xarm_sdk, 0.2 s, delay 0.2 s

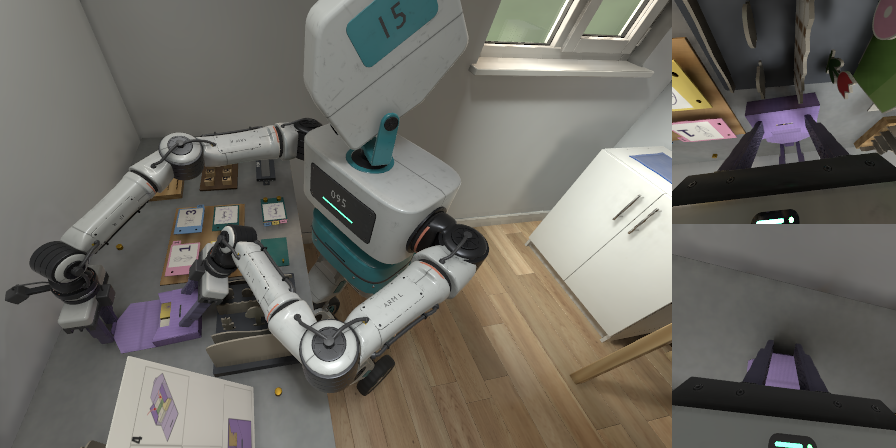R 652 -206 836, 10 -4 -99, -42 -91 0, 38. L 488 -132 869, 53 -24 -81, 42 91 0, 76. Base. Camera 493 339 1569, -49 -48 -72, -76 65 9
right.set_servo_cartesian([651.8, -206.1, 836.3, -180.0, -6.2, -24.5])
right.set_gripper_position(254)
left.set_servo_cartesian([488.3, -132.4, 869.3, -179.9, 35.7, 155.5])
left.set_gripper_position(506)
base.move(0.0, 0.0, 0.0)

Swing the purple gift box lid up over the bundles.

right.set_servo_cartesian([643.6, -201.3, 860.9, -180.1, -5.6, -24.3])
right.set_gripper_position(252)
left.set_servo_cartesian([489.1, -131.0, 860.6, -179.9, 34.9, 155.7])
base.move(-0.1, 0.1, 0.0)
